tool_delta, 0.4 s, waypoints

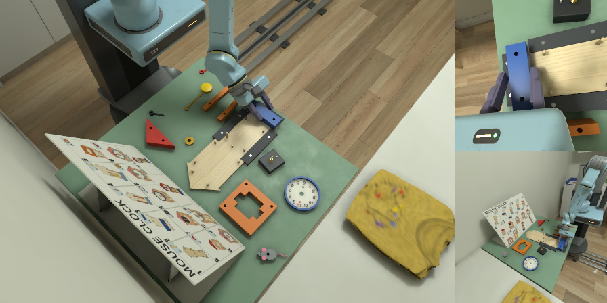R 104 818 542, 57 64 -51, -67 1 -74, 39. Base. Camera 1610, 1 89 46, 100 -1 0

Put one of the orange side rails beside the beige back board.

R509501464523497480500
